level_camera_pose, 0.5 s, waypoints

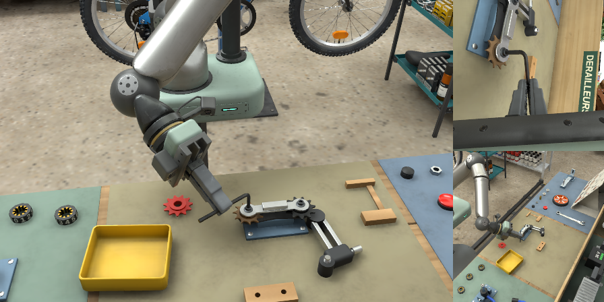R -12 472 476, 61 47 -64, 29 -88 -38, 4. Base. Camera 1426, -1 62 79, 100 1 0
R497618369561547436529412462004 B500500500

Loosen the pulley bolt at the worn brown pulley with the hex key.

R498618368564547439531412464000
